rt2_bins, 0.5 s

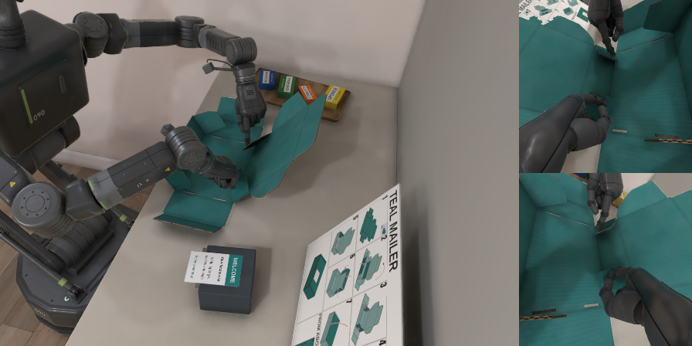R 572 50 852, -4 -8 -100, 39 92 -9, 0, tips 33 78 94, 28 106 123, 6 40 64, -10 38 58, -22 38 55. L 517 307 852, -6 6 -100, -73 68 9, 0, tips 32 -78 95, 29 -108 122, 5 -40 64, -10 -38 59, -22 -37 54. Base. Camera 978 -587 1674, -29 64 -71, 89 45 4

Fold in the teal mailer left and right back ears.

0 135 135 123 128 128 128 255 128 128 128 129 130 127 128 128 128 128 128 128 128 128 128 137 124 123 128 128 128 255 128 128 128 128 128 128 128 128 128 128 128 128 128 128 128 128 128 128
